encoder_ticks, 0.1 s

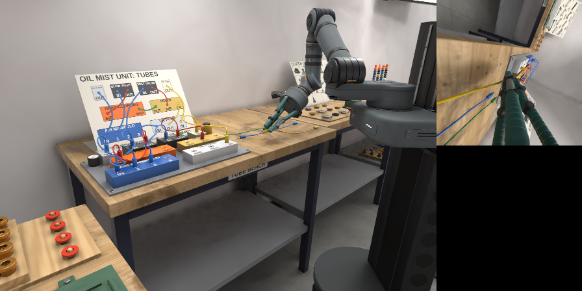R joints 1 79 45 137 39 68 10, 446 -82 886, 63 58 -51, -39 81 44, 15. Torso joints 716. Base. Camera 566 995 1184, 6 -94 -33, -100 -7 0
2063,2950,2562,3609,2497,2823,2156,15,716,0,0,2048

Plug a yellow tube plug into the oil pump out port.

2062,2952,2563,3606,2487,2835,2157,0,716,0,0,2048
